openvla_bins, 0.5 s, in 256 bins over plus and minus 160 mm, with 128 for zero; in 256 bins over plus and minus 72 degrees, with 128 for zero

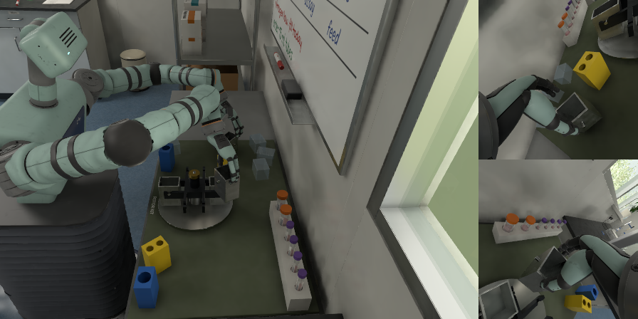R -35 34 922, -4 79 61, 53 53 -66, 59, tips 13 5 105, 18 76 106, 3 77 105. L -40 -108 1250, -4 79 61, -82 -37 44, 72, tips 13 3 104, 18 -82 105, 3 -81 105. Base. Camera 801, 4 -79 -61

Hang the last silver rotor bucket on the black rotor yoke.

70 136 124 127 156 150 138 128 128 128 128 128 128 128 128 128 128 128 128 128 128 128 228 128 128 128 128 128 128 128 128 128 128 128 128
